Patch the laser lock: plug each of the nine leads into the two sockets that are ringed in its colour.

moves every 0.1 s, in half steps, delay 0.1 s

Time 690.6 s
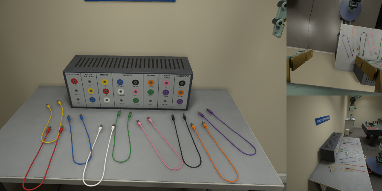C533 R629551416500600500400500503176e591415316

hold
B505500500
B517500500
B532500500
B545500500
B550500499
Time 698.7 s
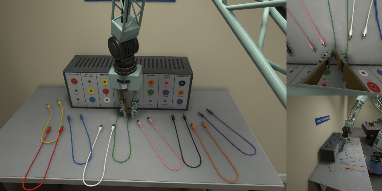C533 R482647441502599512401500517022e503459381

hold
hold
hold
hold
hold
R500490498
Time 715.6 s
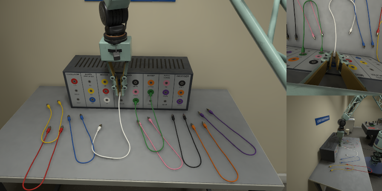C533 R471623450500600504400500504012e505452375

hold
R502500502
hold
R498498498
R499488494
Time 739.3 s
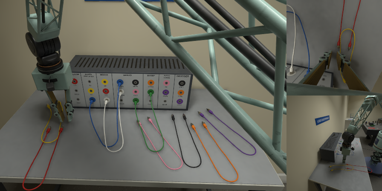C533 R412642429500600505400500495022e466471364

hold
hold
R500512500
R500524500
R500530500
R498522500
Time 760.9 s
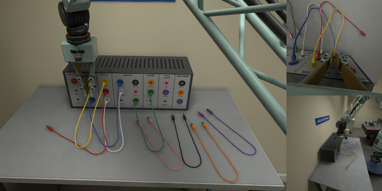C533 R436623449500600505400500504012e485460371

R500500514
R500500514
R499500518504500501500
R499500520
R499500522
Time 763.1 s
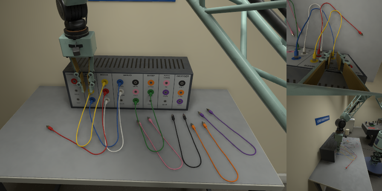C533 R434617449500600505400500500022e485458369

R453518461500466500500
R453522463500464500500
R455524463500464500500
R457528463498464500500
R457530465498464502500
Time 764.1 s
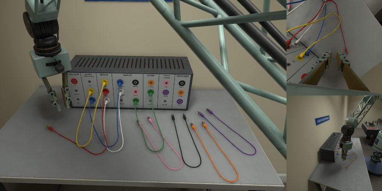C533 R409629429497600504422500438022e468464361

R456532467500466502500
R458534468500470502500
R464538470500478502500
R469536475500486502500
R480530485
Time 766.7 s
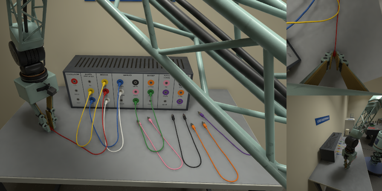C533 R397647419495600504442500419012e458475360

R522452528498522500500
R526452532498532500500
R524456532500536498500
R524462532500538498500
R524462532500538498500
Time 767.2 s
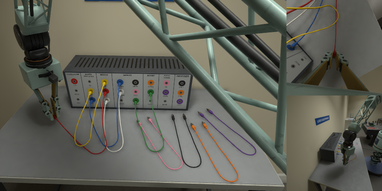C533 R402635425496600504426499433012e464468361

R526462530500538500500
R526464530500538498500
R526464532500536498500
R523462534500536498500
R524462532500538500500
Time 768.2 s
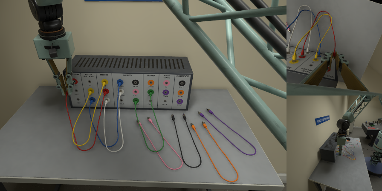C533 R415615442499600505400500495012e475461364

R516476531
R507490523500502500500
hold
hold
hold
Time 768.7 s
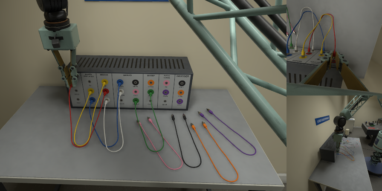C533 R419610449500600504400500503012e478461367

R500500500
hold
R499500506
R501500510
R500500512
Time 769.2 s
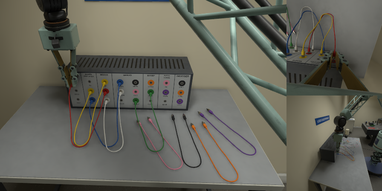C533 R419610449500600505400500503012e478461367

R502500512
R502500516502500500500
R501500518
R499500520504500501500
R499500522506500501500
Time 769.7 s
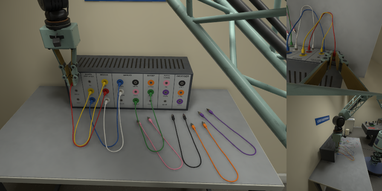C533 R419610451501600504400500503012e478463368

R499500520
hold
hold
hold
hold
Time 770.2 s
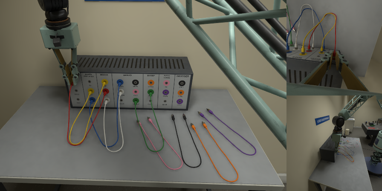C533 R419610452501600505400500503012e478463368

R501500508502500500500
R500500502500500502510
hold
R502500502
hold
R500498498
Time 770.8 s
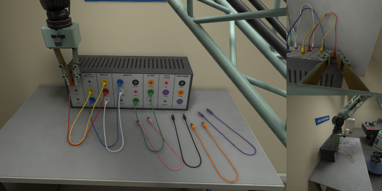C533 R419610453500600504400499504022e479463369

R501488496
R503478494
R522472489
R543474480500498498500
R571478474500492500500
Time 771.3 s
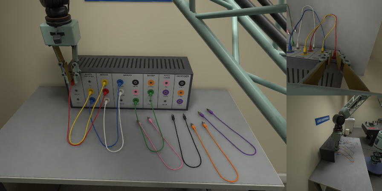C533 R420607451500600505400500504022e480459367

R589486471500486500500
R600494468498484500500
R600498466498482498500
R602502468498480498500
R602504468496480497500
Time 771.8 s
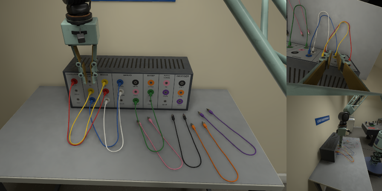C533 R443604443498600506400499491022e494444362

R602506468496482497500
R601508470498482498500
R602510468499480496500
R601510470499480496500
R597516470499482496500
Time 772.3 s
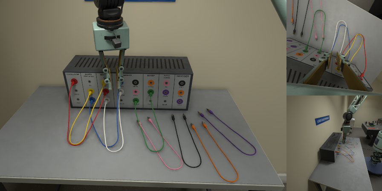C533 R473606434497600506404499472022e512432359

R597520470496482497500
R591528471496484497500
R582536476498486498500
R561542483
R538542489499496496500
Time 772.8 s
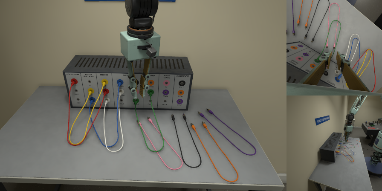C533 R497613427496600506409499458022e523430362

R517536494
R505524497
R498510500
hold
hold
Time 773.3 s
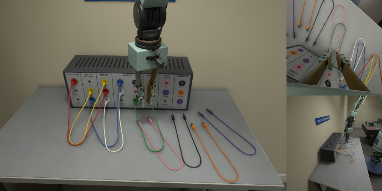C533 R500619426498600505410500457022e522433365

hold
R499508510500500500491
R495520520
R495548520
R496572512500502500509
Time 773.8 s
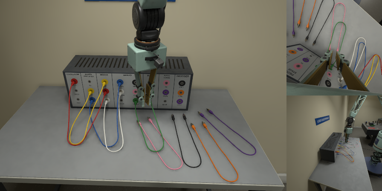C533 R499621428498600505410500457013e522436367

R499586506
R498580502
R487558492
R474536484
R472514484
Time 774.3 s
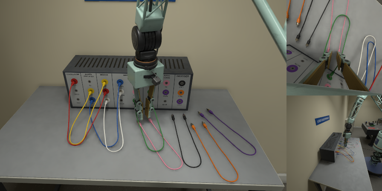C533 R498640429498600504409500458022e517449378

R479504489
hold
R496500497
hold
hold
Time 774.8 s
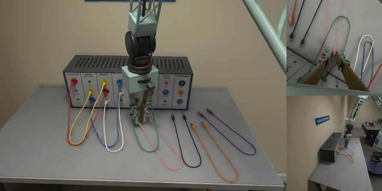C533 R493642427498600505409500458022e513450378

R500512498
R501522496
R499526496
R498520498
R500512500
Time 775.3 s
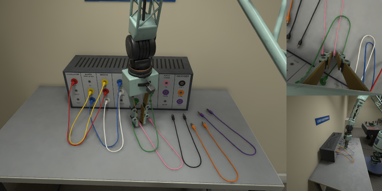C533 R493646426498600504409500458022e512453379

R500506500
hold
R500500500500498500478
R500500500
hold
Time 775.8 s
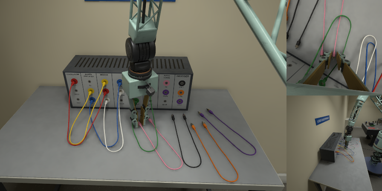C533 R493647426498600505410500457022e512454380

hold
hold
hold
R504488503
R509478505
R522474513
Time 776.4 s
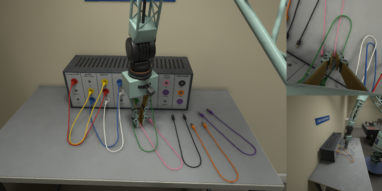C533 R493647426498600505410500457012e512453380

R531474521
R523454520500502500500
R508434511500506500500
R495432509500518498500
R490444515498528498500
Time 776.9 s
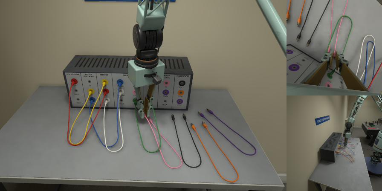C533 R499636430497600505409499459012e519446376

R482458526498536500500
R477466533498538500500
R472478538500536500500
R470486540502534500500
R472492540502528500500
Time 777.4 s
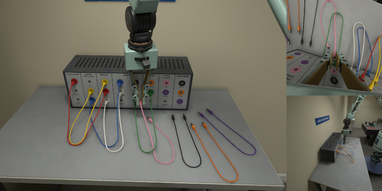C533 R494624437500600504401500488012e517442372

R476492537502518500500
R485494530502510500500
R493498523
R498500512
hold
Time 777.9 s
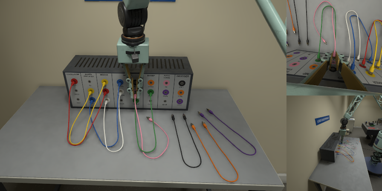C533 R489623445501600504400501504012e515445374

hold
R500500500
hold
R499502506
R501502510
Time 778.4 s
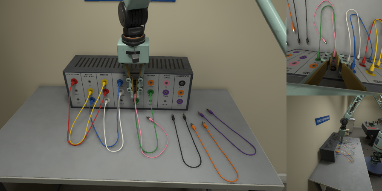C533 R489623446500600505400500504012e515445374

R502502512
R502500512
R500500516
R499500520504500501500
R499500520
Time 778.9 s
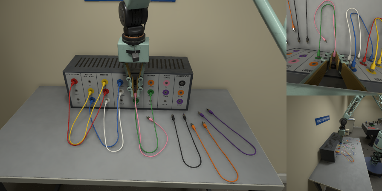C533 R489623448500600504400500504012e515447376

R499500518
R500500516504500501500
hold
hold
R499500508504500501500
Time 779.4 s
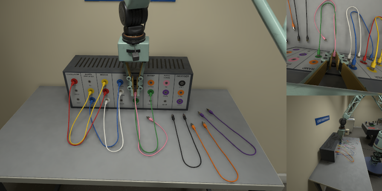C533 R489623450500600504400500504012e515448376

R500500502502500500510
R500500502
hold
hold
R500498498500500500500
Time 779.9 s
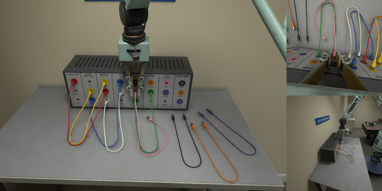C533 R489623450500600504400500504022e516447376

R499488494
R502476488
R517466478
R537464469
R566478465500498500500
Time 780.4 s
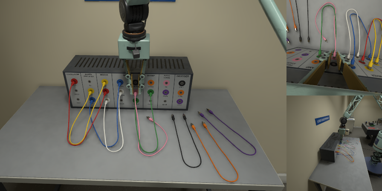C533 R490619447500600505400500504022e517443373

R590498467500494500500
R601516470498494500500
R603526473498494500500
R600532476
R602536480498496498500
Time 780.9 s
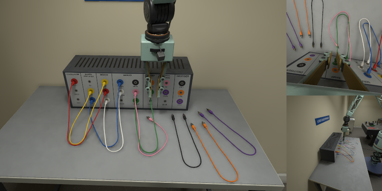C533 R512619439499600506400499499022e530436371

R599540484498494498500
R595546486498494498500
R586554490498494498500
R575560497501496496500
R553558508
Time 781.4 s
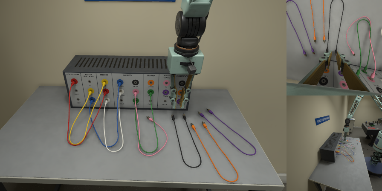C533 R538630435498600505400498494022e546441378

R531552511
R512538512500500498500
R503524508
R501510506
R500504502
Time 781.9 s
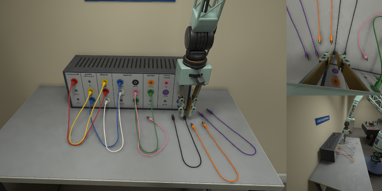C533 R546642437499600505400499493022e551449386

hold
hold
R500512500
R500522500500502500500
R500526500
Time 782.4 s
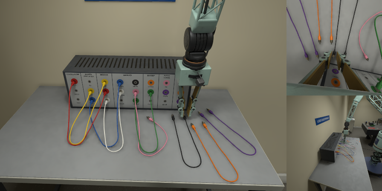C533 R546643437499600505400500493022e550450386

R500518500
R500510500
hold
hold
R500500500500500500478
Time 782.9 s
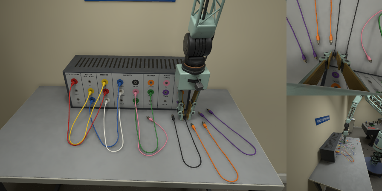C533 R546647437499600505400500494022e550454389

hold
hold
hold
hold
hold
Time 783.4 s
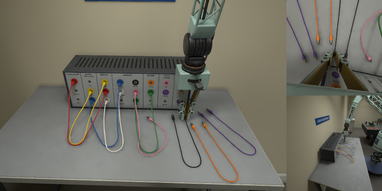C533 R546647437499600505400500494012e550454389

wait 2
R500488498
R497474495
R483450493
R464436497500502500500
R441428502498504498500
R424434507498504500500
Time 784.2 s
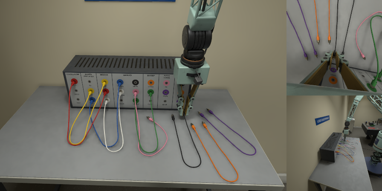C533 R542638436499600506400499495012e548446383

R414442510496504499500
R409446511498504502500
R407450515498504502500
R407452515500504502500
R405456516500504502500
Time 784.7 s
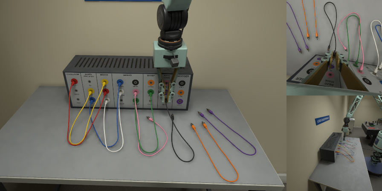C533 R520622439501600504400501499012e534438373

R405458516500504502500
R411460517499504504500
R417464516499504504500
R431474516
R445484516
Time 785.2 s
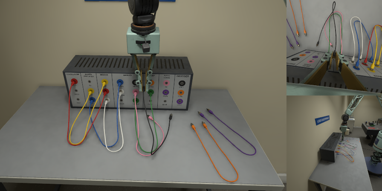C533 R496611443501600504400501503012e521437368

R470498514
R488506512
R499508508
hold
hold
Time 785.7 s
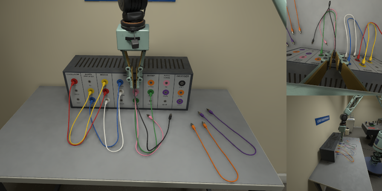C533 R489610446500600503400500503012e518439369

hold
hold
R499500504
R501502508
R500502512
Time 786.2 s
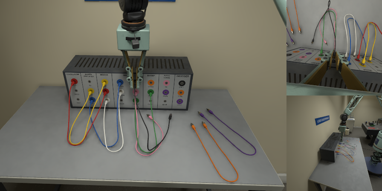C533 R489610446500600504400500503012e518439369

R500500514
R500498516
R501500518504500501500
R501500520
R499500520506500501500
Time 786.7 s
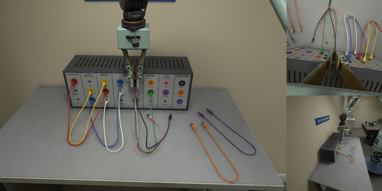C533 R489610449500600503400500503012e518440371

R500500516
hold
hold
R499500508502500500500
R500500502500500500510
